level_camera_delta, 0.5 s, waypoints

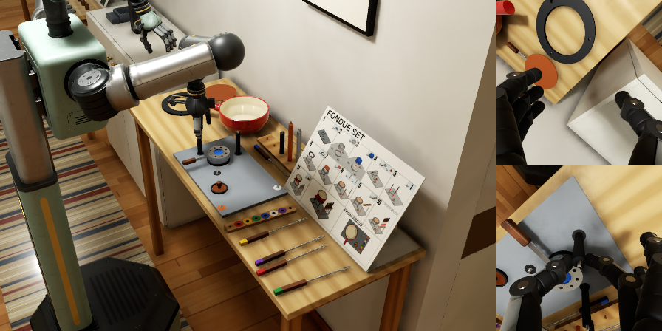R -171 1036 1619, 1 100 0, 5 0 100, 10, tips 0 -15 145, 23 78 145, 0 13 147, -23 78 145. L -352 932 2076, 32 94 -9, -85 33 41, 88, tips 0 54 145, 23 -52 147, 0 -52 147, -23 -52 147. Base. Camera 1135, 0 59 81, 100 1 0

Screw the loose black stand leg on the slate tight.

R497484500500499500509t500493500i500505497m500506500r500505497 L499500500500500500501t500500500i500500500m500500500r500500500 B500500500
